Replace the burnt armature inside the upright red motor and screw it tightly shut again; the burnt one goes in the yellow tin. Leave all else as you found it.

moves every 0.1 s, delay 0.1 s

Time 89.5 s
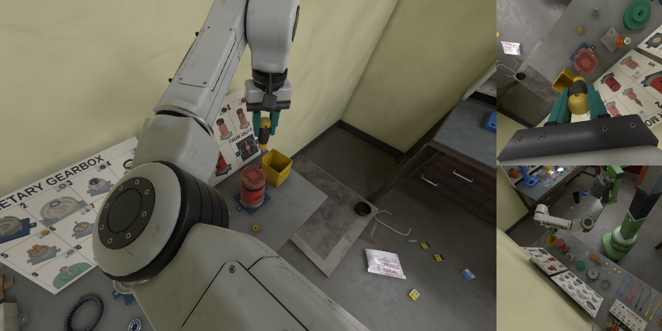C553 R508581334499600500406499467031e478546261 E494552

R500501500501438499500
R501501500500438500500e504510501
R501501501500438500500
R501501501500438500500e504510501
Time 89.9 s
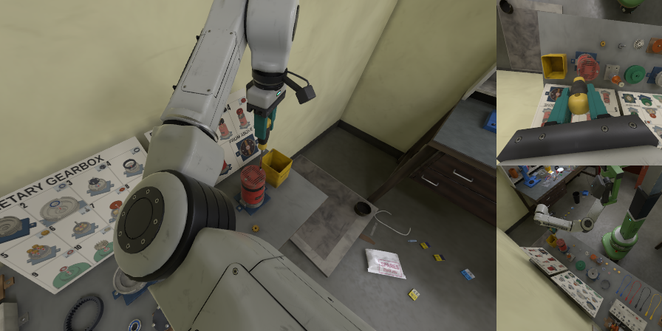C553 R508581334499600500467499406031e480550262 E494552

R500501501501438499500
R500501500501438499500
R500500500501442500500e504510500
R500495501501463500500e500499500
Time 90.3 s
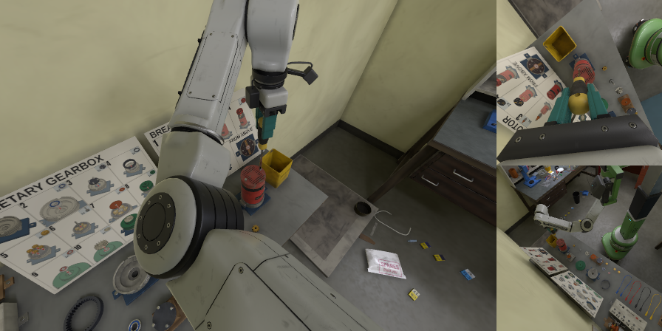C553 R508581334500600500552500415031e482554263 E494552

R500490501501490499500e494485499
R501489500501522500500e486466495
R500492499500547500500e484453494
R499496499500558500500e489464495
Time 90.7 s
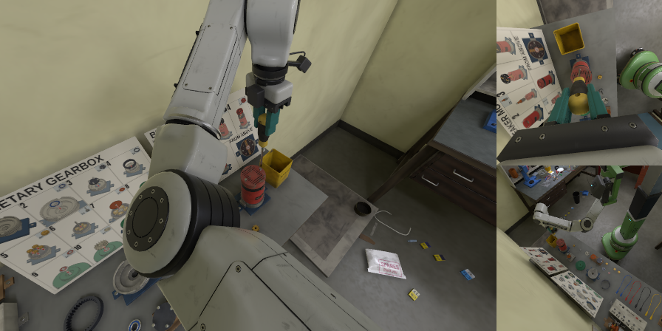C553 R508578334499600501551501414031e477542261 E494552

R500499499500559500500e496488497
R501500499500560500500
R500499499500560500500
R499499499500560500500
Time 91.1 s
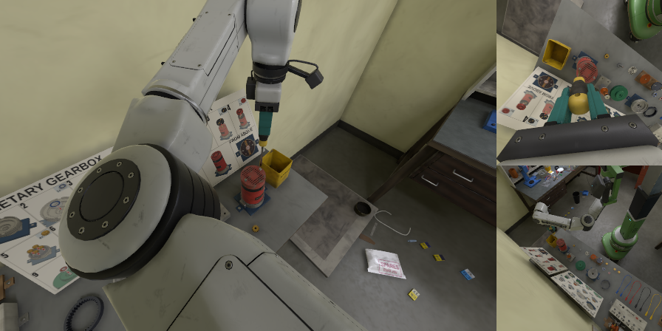C553 R508578334500600501478501403031e476539260 E494552

R500499499500559500500
R500500499499559500500
R500499500500558501500
R500499500500558500500
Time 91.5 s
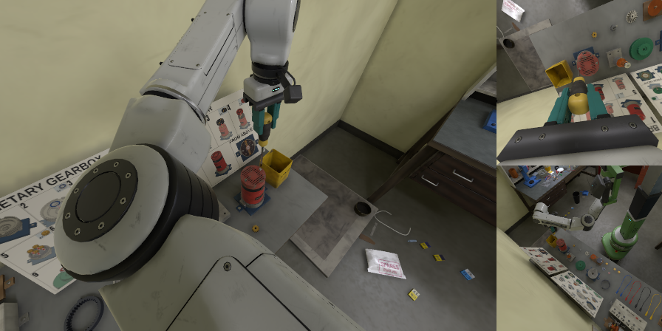C553 R508578334500600500411500454031e476538260 E494552

R500499500500558500500
R499500499500559500500
R500499500500561500500
R500499500500561500500e501502501
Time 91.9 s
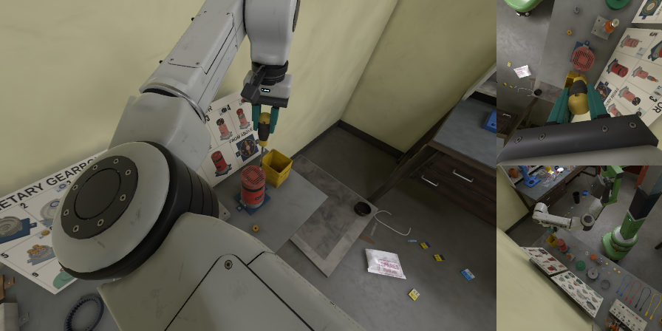C553 R508578334500600500412500547031e476538260 E494552

R500499500500559500500
R500500500501558500500
R500499500501558500500
R500499500500559500500
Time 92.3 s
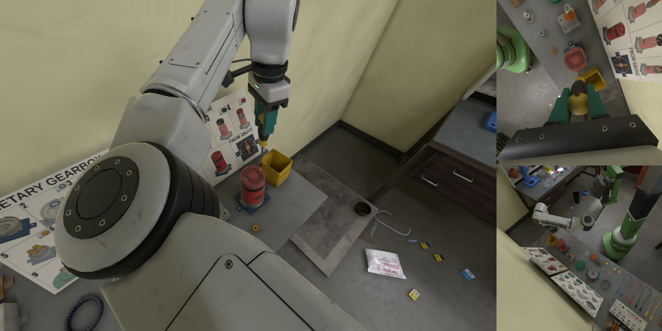C553 R508578334500600500478500598031e476538260 E494552

R500499500500559500500e501502501
R500500501500559500500
R500500501500560500500
R500499500500552500500
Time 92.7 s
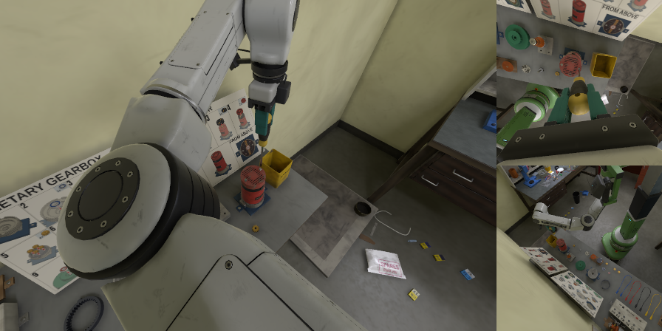C553 R508578334500600500551500586031e476538260 E494552

R500499500501529500500
hold
R500499500500501500500
R501499499
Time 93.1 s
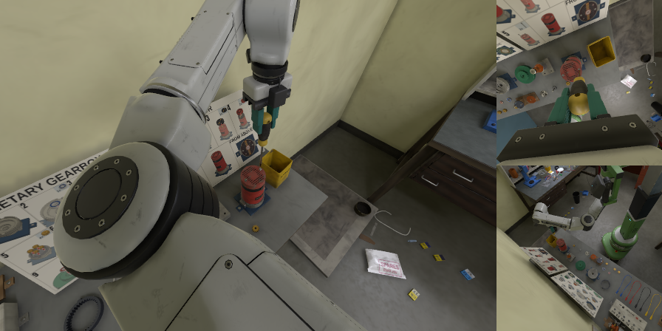C553 R507578335500600501585500553031e476538260 E494552

R501501499
R500505498
R500508498
R501509499e498501497
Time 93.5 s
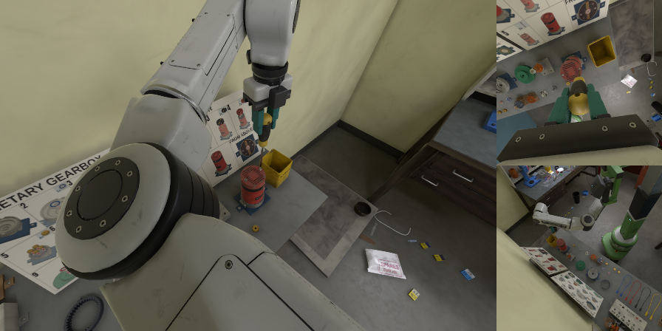C553 R508579334500600500585500553031e476539260 E494552

R501507499500491500500e498497498
R500503499500468500500e499499499
R500502499499448499500e500501500
R500502499499440499500
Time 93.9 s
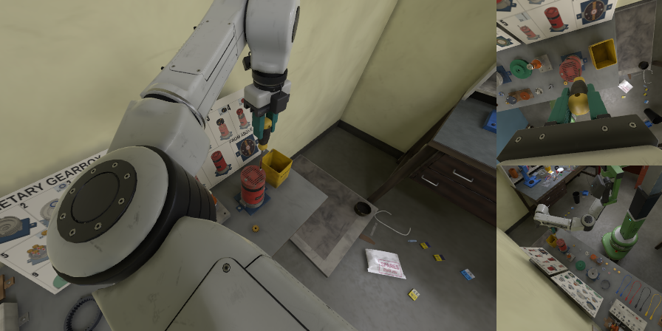C553 R508581334500600501565500576031e475538259 E494552

R500502499499439500500e500503499
R500502499499438500500
R500502499499438500500e501505500
R500502499499438500500
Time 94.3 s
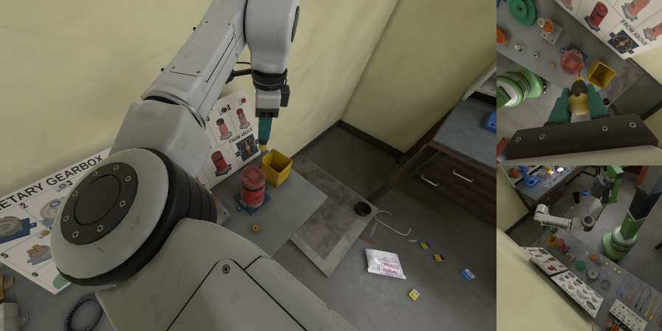C553 R508581334500600501494499600031e475539259 E494552

R500502499499438500500
R500502500499438500500e502506501
R501502500499438500500
R501502500500438500500
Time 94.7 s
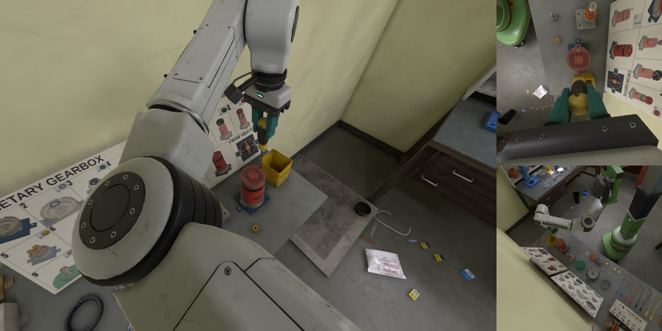C553 R508581334500600500418500557031e476542260 E494552

R501502500500438500500e502508501
R500502500500438499500
R501502500500438499500
R501502500500438500500e503509501
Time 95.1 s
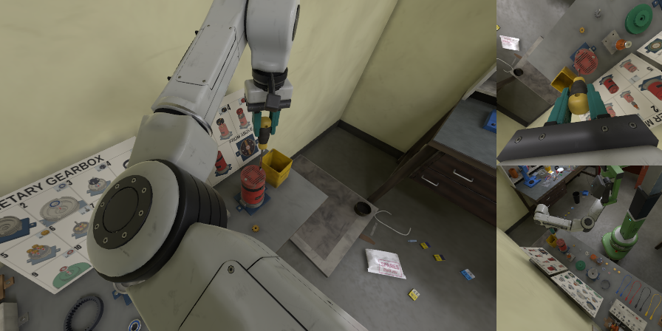C553 R508581334500600500404500472031e477544261 E494552

R501502500500438500500
R500502500500438499500
R500502500500438499500e504511501
R501502501500438500500
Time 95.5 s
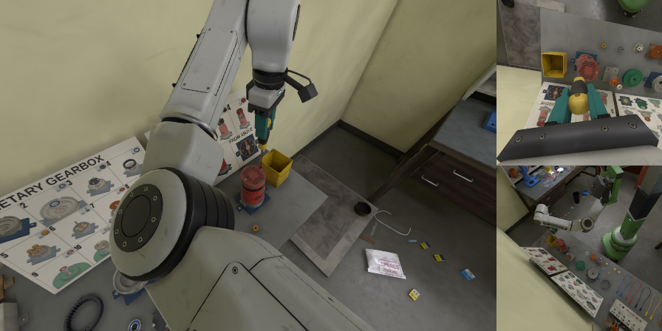C553 R508581334500600500462500407031e479548261 E494552

R501502501500438500500e505510502
R500502501500438500500
R500502500501447499500
R500502500501470500500
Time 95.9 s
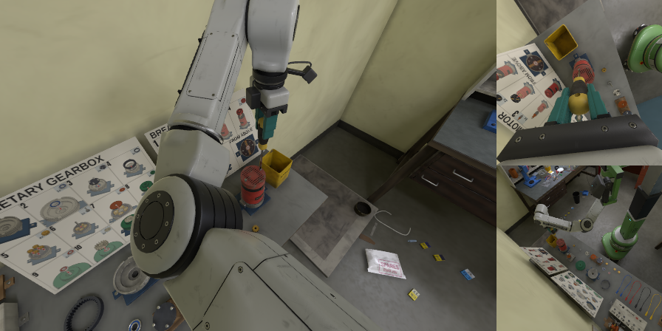C553 R508581334500600499549500413031e481552262 E494552

hold
hold
R500494500500500500505e495488499
R501488498500503500500e491480497
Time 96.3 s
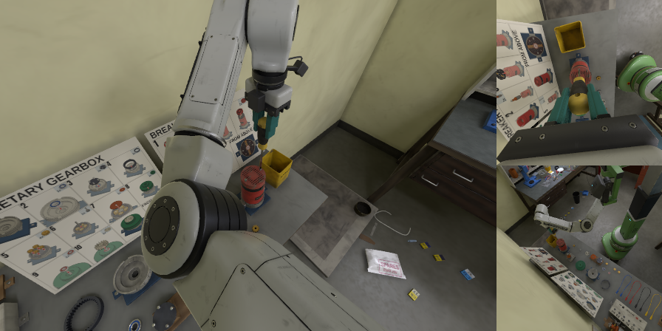C553 R508581334500600500570500428031e481552262 E494552

R504488489501515499500e486477492
R507494478500530499500e479476481
R510498467500544500500e474470473
R512499460500553500500e477480472
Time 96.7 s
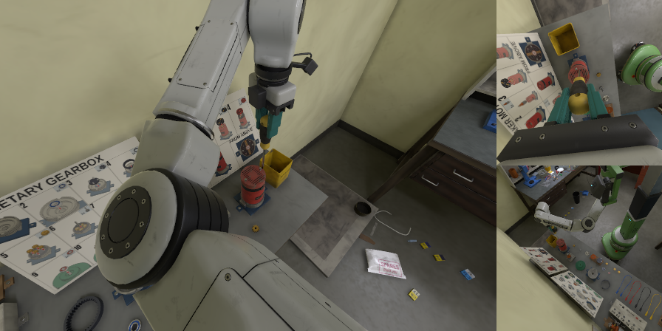C553 R509578330500600500553500415031e476545259 E494552

R513500457499556500500e482493474
R513501458498557499500e487502478
R512506461497557499500e490506481
R509513464495557499500e492505484
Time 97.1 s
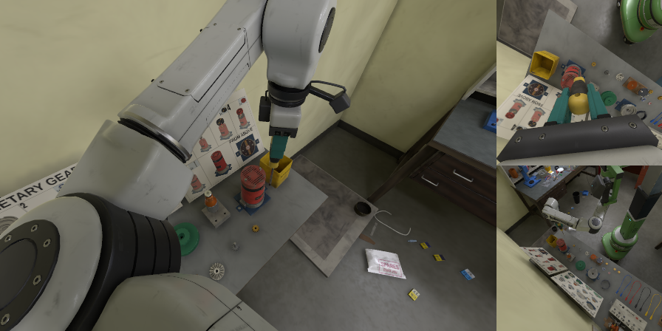C553 R515578313500600500477500403031e468540248 E494552

R504525471491557499500e496502492
R501535477487556499500e499500499
R498543481485555499500e503501506
R496545483485554499500e505501509
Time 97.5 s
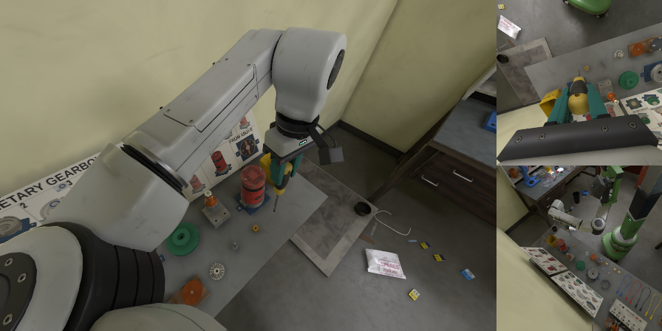C553 R517590299497599486409491461031e466541245 E494552

R494546484485554499500e507502512
R494546485485554499500e509498516
R494545486485554500500e511501518
R495542488486550500500e512499519
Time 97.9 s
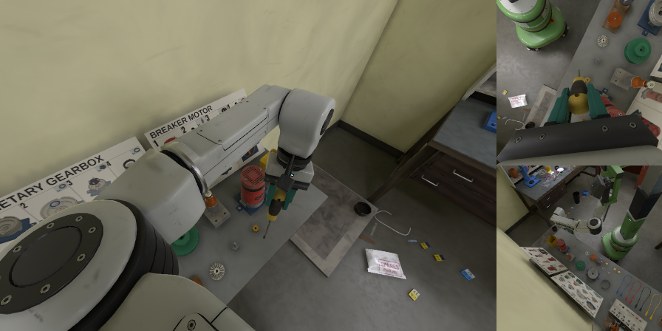C553 R514610293481594473408492539031e470542251 E494552

R497536492490535500500e510501515
R499529497495518499500
R506525504500507497500
R514523512503502496500
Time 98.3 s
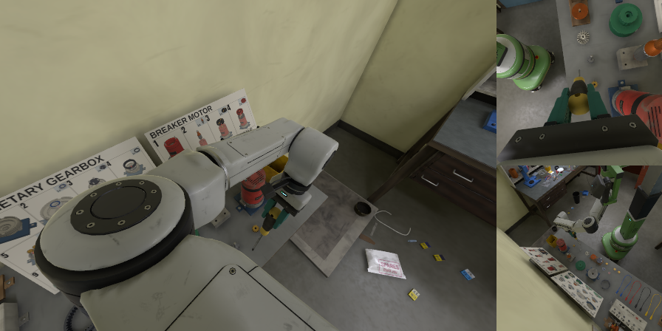C553 R513624290469591472433500574031e473543255 E494552

R521524518506500494500
R524530520508500491500
R523535520509500490500
R522537519510499489500
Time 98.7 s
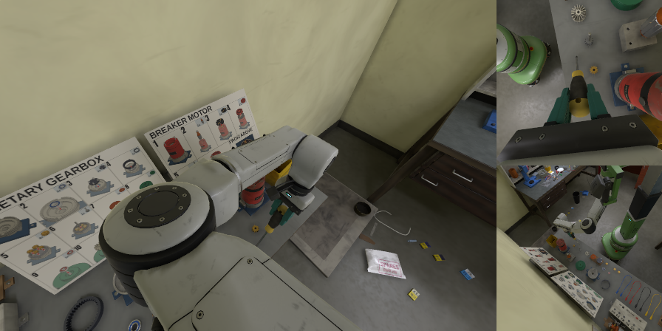C553 R521634297475594478435500576031e477551258 E494552

R520537517510499489500
R517534514509499490500
R513531512507500491500
R511529509507500492500
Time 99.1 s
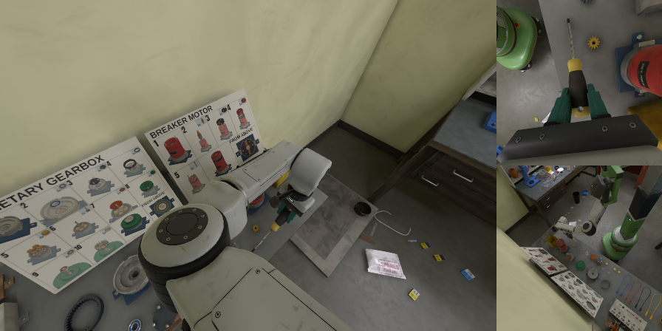C553 R530650304489599491435500576031e481565256 E494552

R508524506506499493500
R505518504505499495500
R504515503504499496500
R503514502504500496518
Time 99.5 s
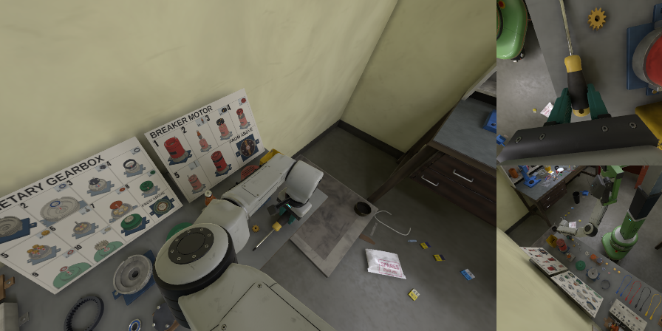C553 R532659307496600497434500575032e481570253 E494552

R501509502
hold
hold
hold
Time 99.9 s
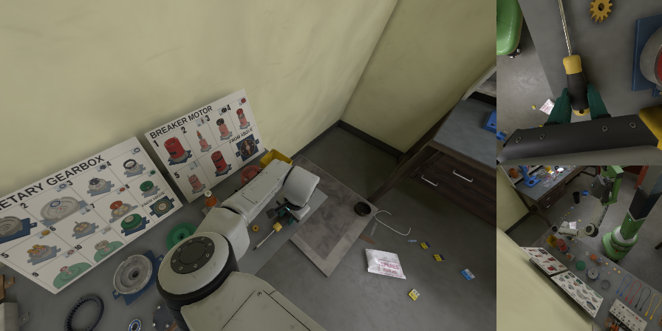C553 R533662307500600499434500575032e482573251 E494552

hold
hold
hold
hold
hold
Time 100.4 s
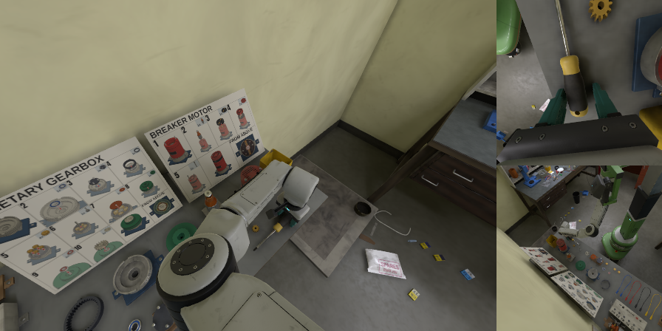C553 R533663307500600500434500575050e482573250 E494552

R500486500
R501470500
R500454500
R500444499e486470503
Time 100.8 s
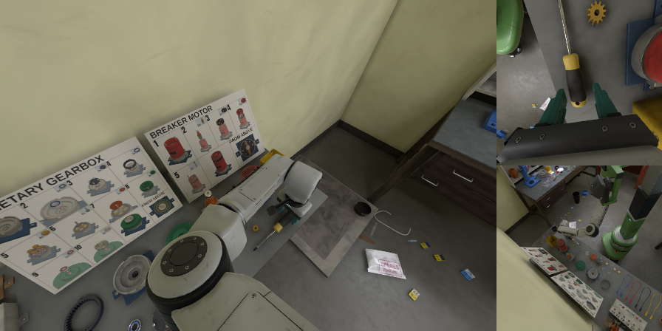C553 R533655307500600500434500575050e480570250 E494552

R500438500e486467503
R498439501500498500540e488467503
R491444506499487500540e489471500
R482451511499474500540e492477499
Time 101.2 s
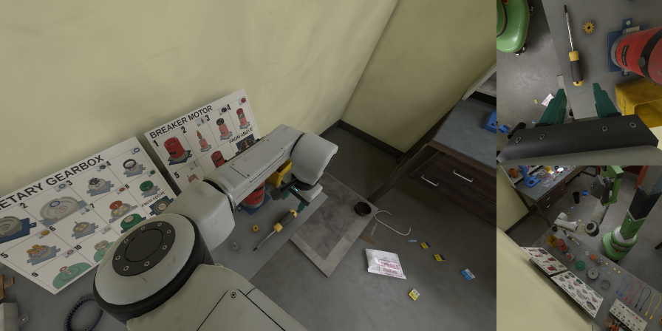C553 R531626309500600501429499570050e473554251 E494552

R474467517499462500540e494488496
R468483521500454500537e496497495
R466495524500451500500e499503497
R466499524500450500500e501504500
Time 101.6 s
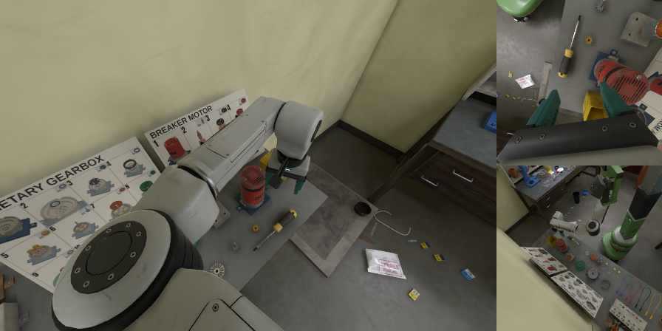C553 R521617316500600500403500524079e471551250 E494552

R466500523500450500500e502505501
R466500522500452500500e502503502
R470500520500458500500e503503503
R476500516501466501500e503501504
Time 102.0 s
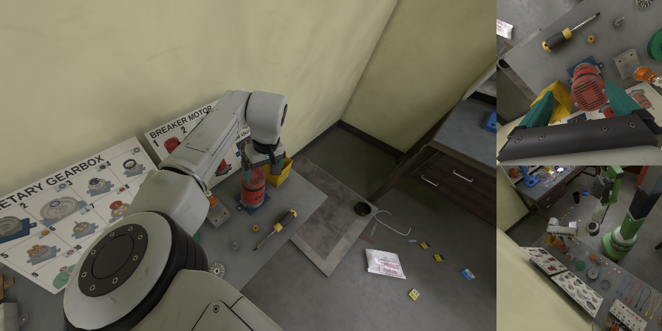C553 R507617325501600499411500455094e472553250 E494552

R486500509501480501500e501500502
R495500503500492500500
R500500500500499500500
R500499500
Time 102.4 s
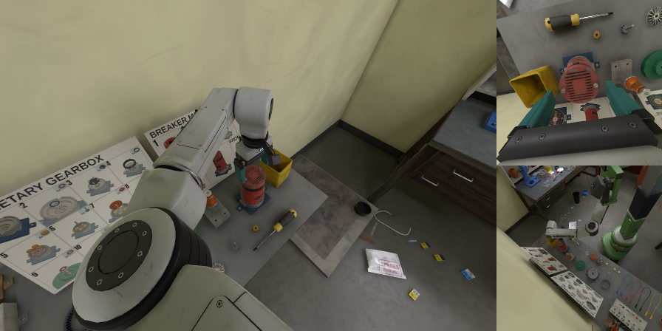C553 R501617329500600500425500434094e473553251 E494552

hold
hold
R501507500
R501514499
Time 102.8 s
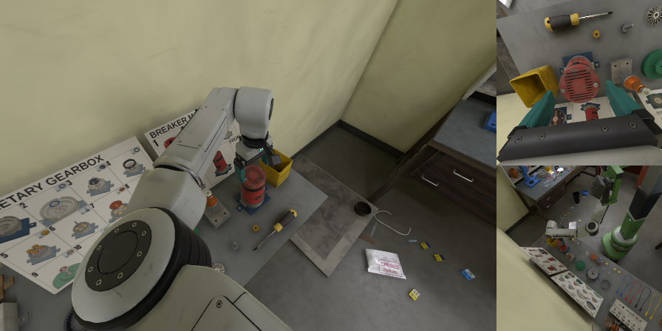C553 R501617329500600500425500434094e473553251 E494552

R500519499
R500519500
R500518500
R500516500
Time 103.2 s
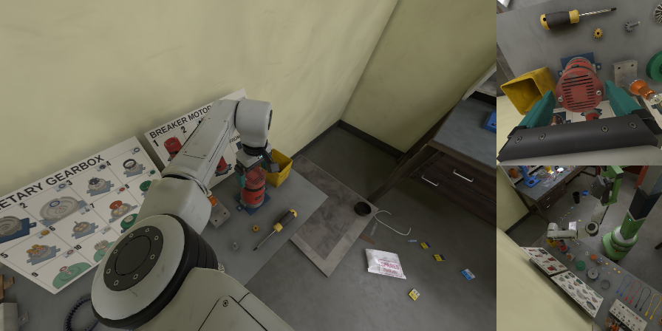C553 R501626329500600500425500434094e474558251 E494552

R500509499
hold
R500500500
R500500500500500500460
R500500500500500500460
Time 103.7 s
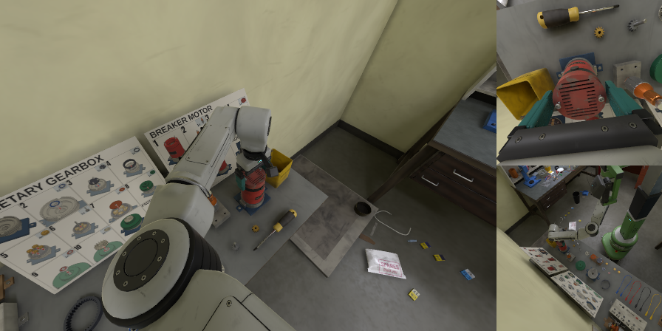C553 R502629329500600500425500434094e475559251 E494552

R500499500500500500460
R500499500500500500460
R500499500500500500460
R500499500500500500490
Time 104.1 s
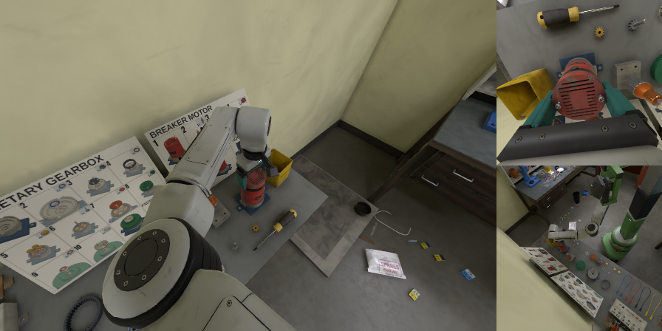C553 R501629329500600500425500434083e475559251 E494552

R500499500500500500490
R500499500500500500490
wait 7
R501498499
hold
R500499500
hold
R500499500
R500496499
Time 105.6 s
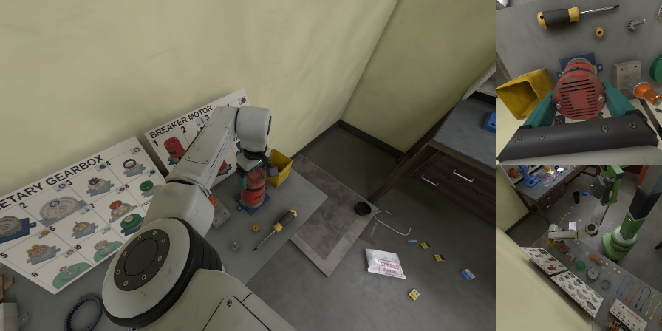C553 R502628329500600500425500434083e475559251 E494552

R500493500
R500492500e498493501
R501493500
R501494499
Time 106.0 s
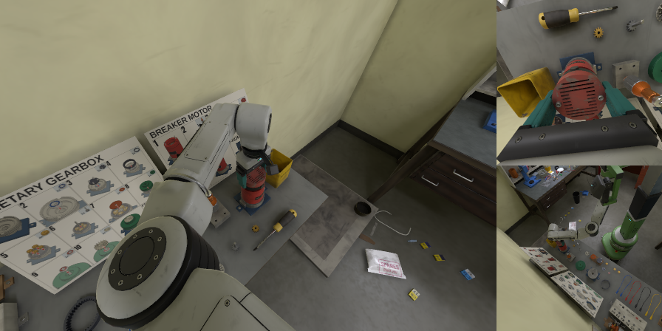C553 R501626329500600500425500434083e474557251 E494552

hold
hold
hold
R500491500
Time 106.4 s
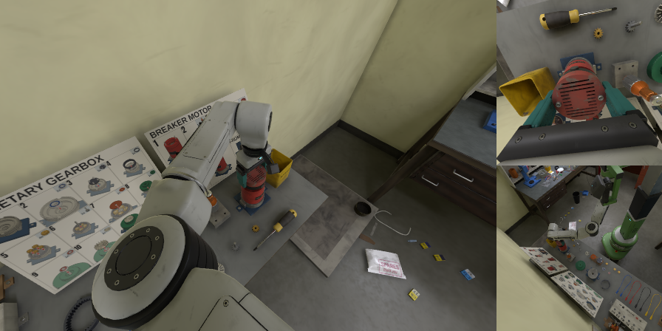C553 R502625329500600500425500434083e474557251 E494552

R500481500
R501469500
R506463500
R525468502e502483510
